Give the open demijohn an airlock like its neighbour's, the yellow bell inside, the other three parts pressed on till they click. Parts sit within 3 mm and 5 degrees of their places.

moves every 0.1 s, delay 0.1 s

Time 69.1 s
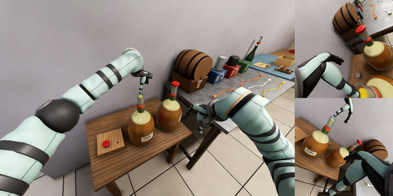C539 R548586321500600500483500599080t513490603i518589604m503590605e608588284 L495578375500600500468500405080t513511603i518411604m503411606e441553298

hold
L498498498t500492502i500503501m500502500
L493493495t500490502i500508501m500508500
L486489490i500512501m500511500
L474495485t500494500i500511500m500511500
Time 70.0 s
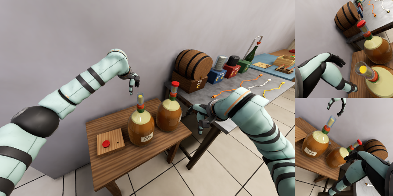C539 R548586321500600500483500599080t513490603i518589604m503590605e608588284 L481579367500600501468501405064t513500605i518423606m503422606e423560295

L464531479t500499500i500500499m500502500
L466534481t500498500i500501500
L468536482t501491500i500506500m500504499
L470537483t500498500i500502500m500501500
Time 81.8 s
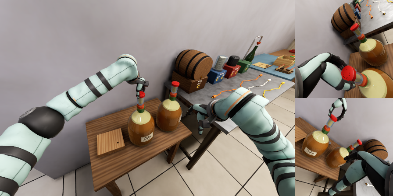C539 R548586321500600500483500599080t513490603i518589604m503590605e608588284 L492581363500600500468500405046t512492604i518434606m503434606e428559296

hold
Lt500503500
hold
hold
L499497498
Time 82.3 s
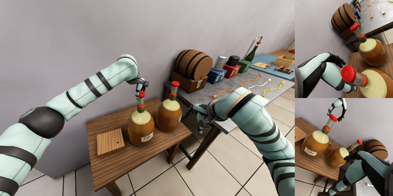C539 R548586321500600499483500599080t513490603i518589604m503590605e608588284 L492581363500600500468500405061t512498604i518424606m503424605e428559296

L499489498
L498481498
L492479493
L485482487
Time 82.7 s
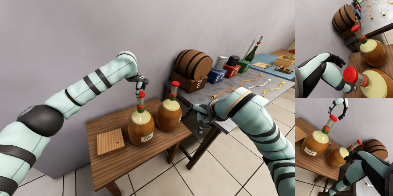C539 R548586321500600499483500599080t513490603i518589604m503590605e608588284 L491578363500600500468500405061t512498604i518424606m503424605e429557296

L476486481
L469490476
L468494475
L471496477e472506489
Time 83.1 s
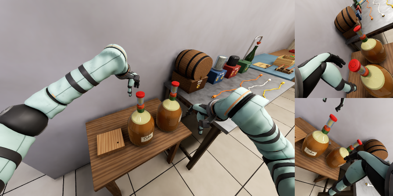C539 R548586321500600499483500599080t513490603i518589604m503590605e608588284 L482572356500600501468501405061t512498604i518424606m503424605e417556294

L478497481
L485499486
L491499492
hold
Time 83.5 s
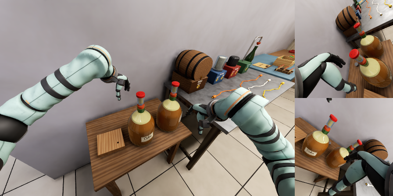C539 R548586321500600500483500599080t513490603i518589604m503590605e608588284 L472571348500600501468501405061t512498604i518424606m503424605e407557290

hold
hold
hold
hold
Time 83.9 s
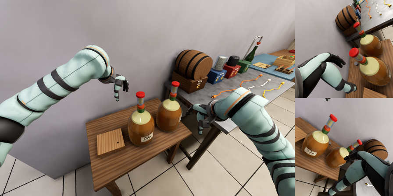C539 R548586321500600499483500599080t513490603i518589604m503590605e608588284 L471571348500600500468500405061t512498604i518424606m503424605e406557289

hold
hold
hold
hold
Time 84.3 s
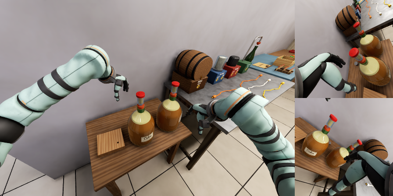C539 R548586321500600500483500599080t513490603i518589604m503590605e608588284 L472571348500600500468500405061t512498604i518424606m503424605e406557289

hold
hold
hold
hold
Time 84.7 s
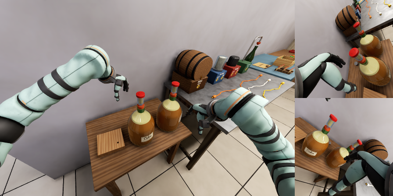C539 R548586321500600500483500599080t513490603i518589604m503590605e608588284 L472571348500600500468500405061t512498604i518424606m503424605e406557289

done
